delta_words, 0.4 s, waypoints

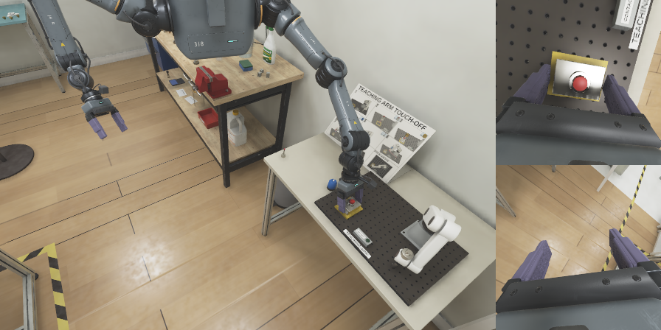R -497 662 766, 48 72 -50, -31 -40 -86, 94. L 442 908 615, 19 93 -32, -86 0 -51, 85. Base. Camera 1752, 1 74 67, 100 -2 0

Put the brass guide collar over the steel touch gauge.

R right 0 L left 6 up 38 away 21 ccw 1 B500500500
